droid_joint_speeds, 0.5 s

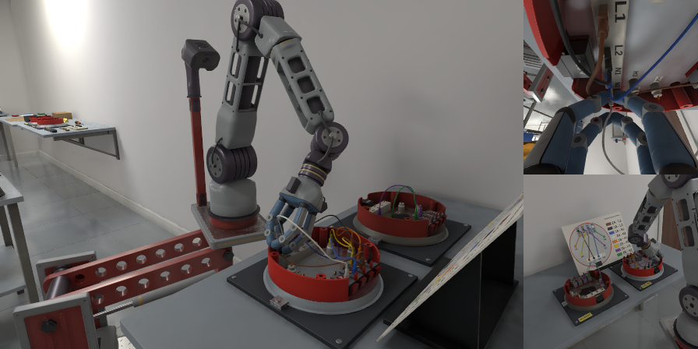R joints 72 15 130 -57 49 41, 289 -433 76, -59 -23 -77, 36 -93 0, 0, tips 19 -7 145, 18 8 146, -18 6 147, -18 -4 147. Torso joints 285. Base. Camera 22 -1037 414, 34 90 -27, 93 -36 -2

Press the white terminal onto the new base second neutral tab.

[-0.01, 0.00, 0.00, 0.00, 0.00, 0.01, 1.00, 0.000, 0.000, 0.000, 0.000, 0.000, 0.000, 0.000, 0.000, 0.000, 0.000, 0.000, 0.000, 0.000, 0.000, 0.000, 0.000]
